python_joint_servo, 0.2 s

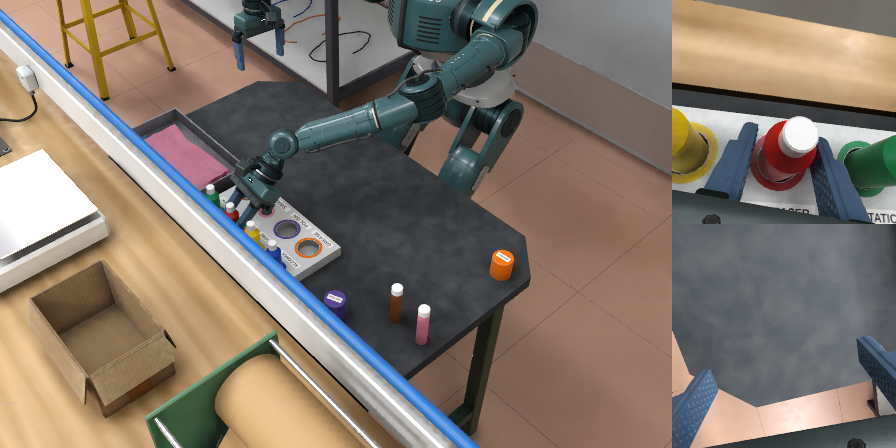R joints 115 60 -105 117 -77 84 -35, 411 -235 165, 8 9 -99, 100 0 8, 110. L joints 89 11 -111 49 -111 39 51, 747 96 54, 69 -8 -72, -10 -99 1, 41. Torso joints 321. Base. Camera 1327 1141 1212, -45 -54 -71, -76 65 -1
right.servo_j([2.001, 1.052, -1.827, 2.041, -1.346, 1.465, -0.613])
right.gripper.move(0.110)
left.servo_j([1.552, 0.184, -1.934, 0.848, -1.930, 0.674, 0.888])
left.gripper.move(0.041)
torso.move(0.321)
base.move(0.000, 0.000, 0.000)

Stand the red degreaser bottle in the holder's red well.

left.servo_j([1.551, 0.184, -1.933, 0.847, -1.928, 0.674, 0.886])
left.gripper.move(0.046)
